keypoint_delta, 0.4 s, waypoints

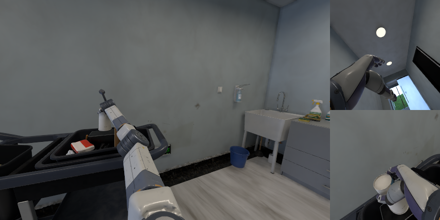R -440 193 851, -82 42 39, 43 0 90, 55, tips 16 13 124, 21 82 125, 4 84 125, -13 86 122, -28 80 109. L -539 456 -237, -100 1 1, 1 100 0, 96, tips 15 12 123, 21 -106 124, 4 -106 125, -13 -107 122, -28 -104 102. Base. Head -86 12. Camera 1332, 0 21 98, 100 0 0

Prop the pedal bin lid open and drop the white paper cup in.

R506441426507501514495501487t500507499i500498501m500497499r500499500l500500500 L500500500t500500500m500500500 B500500500 E504502
